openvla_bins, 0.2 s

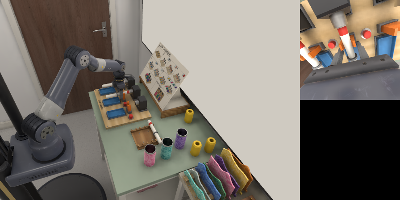R -204 -38 1430, -5 76 64, 37 61 -70, 45. Base. Camera 977, 5 -76 -65

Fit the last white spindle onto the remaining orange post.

129 120 121 128 128 128 103 128 128 128
